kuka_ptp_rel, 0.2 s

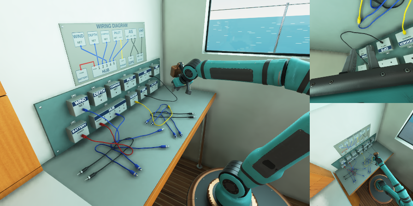R joints 17 -29 126 -16 41 24, 486 -170 161, 59 -37 -72, 53 85 0, 24. Camera 107 696 531, 47 -76 -44, -86 -51 -4

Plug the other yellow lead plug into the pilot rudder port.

PTP_REL {A1 -2.98, A2 2.81, A3 0.04, A4 -8.92, A5 2.34, A6 14.55}
